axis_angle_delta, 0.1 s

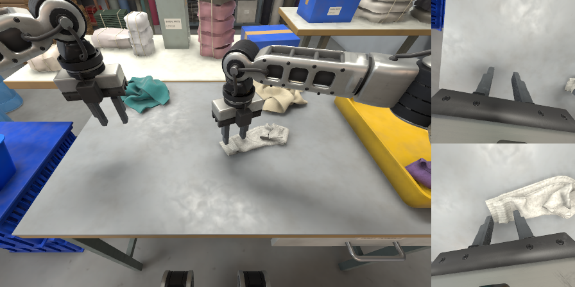R 468 -51 787, 0 -1 -100, 38 -93 1, 41. L 456 244 862, 0 0 -100, 19 -98 0, 36. Base. Head 0 49. Camera 118 0 1157, 66 0 -75, 0 -100 0

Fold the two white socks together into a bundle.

right position: 0.0 -0.1 -1.8; rotation: -0.87 -0.49 -0.10 2.8
left position: 0.0 0.0 0.0
base: 0.0 0.0 0.0
head: -0.1 0.2
